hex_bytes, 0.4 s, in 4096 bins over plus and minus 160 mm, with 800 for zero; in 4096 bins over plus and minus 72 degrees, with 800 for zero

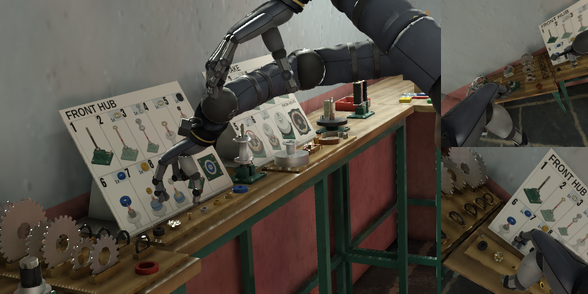R -115 431 1470, 0 100 0, -86 0 51, 66, tips 16 6 124, 24 87 125, 6 87 125, -10 40 66, -21 39 59. L 41 164 1134, 0 100 0, 99 0 -13, 96, tips 15 12 123, 21 -106 124, 4 -106 125, -13 -107 122, -28 -104 102. Base. Camera 1353, -2 22 98, 100 7 0

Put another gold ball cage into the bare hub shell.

8BA7DC8718027FD80151B800800800800800800800800800800800800800800800800800800800800800000800800800800800800800800800800800800800800800800800800
